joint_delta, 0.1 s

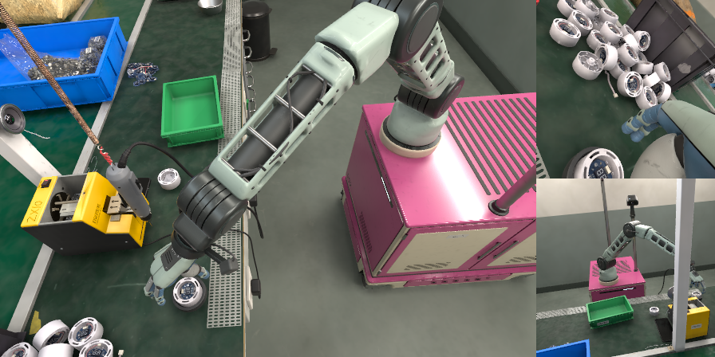R joints -39 41 0 73 -16 30 26, 922 446 67, 0 0 -100, 91 42 0, 75, tips 13 -4 104, 20 83 105, 5 83 105, -8 34 55, -18 32 50. Camera 746 637 638, 0 -60 -80, -100 6 -4

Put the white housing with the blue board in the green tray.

R500502500499500499500499t500500500i500500500m500500500r500500500l500500500
